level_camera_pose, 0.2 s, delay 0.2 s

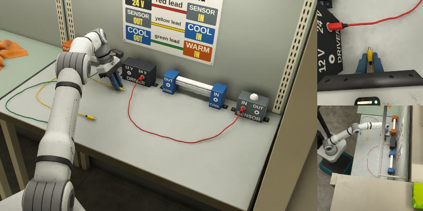R -137 899 1278, 39 90 -19, -44 0 -90, 15. Camera 917, 2 61 79, 100 -4 0
R466725569539590481456500410015

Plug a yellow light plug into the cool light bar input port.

R466723569539590481456500410000
